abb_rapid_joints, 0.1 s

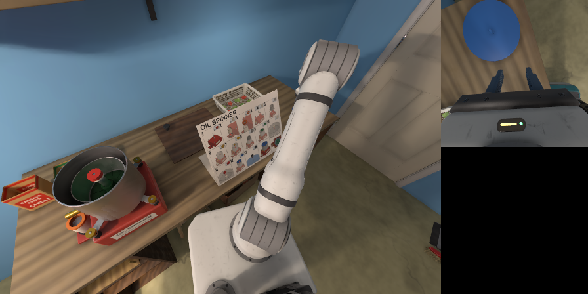R joints 39 42 82 -23 43 -119, 549 -474 125, 3 -36 -93, -100 -8 0, 49. Torso joints 505. Base. Camera -4 132 689, 59 -15 -80, -24 -97 0
MoveAbsJ [39.1,41.7,82.4,-22.8,43.2,-119.1], vmax, fine, tool0;
g_MoveTo 48.7;
Set_torso [505.4];
Set_base [0.0,0.0,0.0];

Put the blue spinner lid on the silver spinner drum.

MoveAbsJ [40.7,49.4,69.7,-19.9,46.4,-125.6], vmax, fine, tool0;
